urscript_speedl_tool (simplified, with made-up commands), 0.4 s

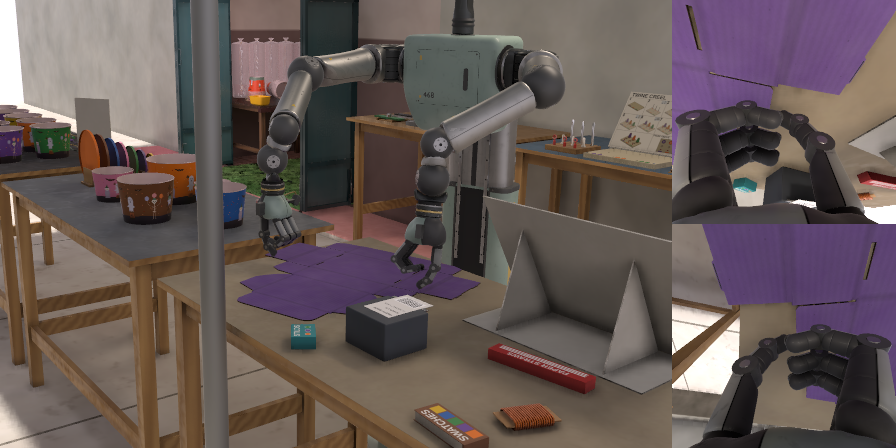R -153 585 1964, 0 100 0, 81 0 -59, 0, tips 0 0 145, 23 11 108, 0 12 108, -23 11 108. L 199 586 1724, -10 98 -18, 89 0 -46, 0, tips 0 0 145, 23 -11 108, 0 -11 108, -23 -11 108. Base. Camera 625, 0 25 97, 100 -1 0

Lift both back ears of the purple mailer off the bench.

right: speedl(in_tool([-0.001, 0.006, 0.053, 0.00, 0.00, 0.00]), a=5)
right: rq_move(255)
right: set_thumb([0.000, 0.000, 0.000])
right: set_index([0.000, 0.000, 0.000])
right: set_middle([0.000, 0.000, 0.000])
right: set_ring([0.000, 0.000, 0.000])
left: speedl(in_tool([0.011, -0.005, 0.051, 0.00, 0.00, 0.00]), a=5)
left: rq_move(255)
left: set_thumb([0.000, 0.000, 0.000])
left: set_index([0.000, 0.000, 0.000])
left: set_middle([0.000, 0.000, 0.000])
left: set_ring([0.000, 0.000, 0.000])
set_base([0.000, 0.000, 0.000])
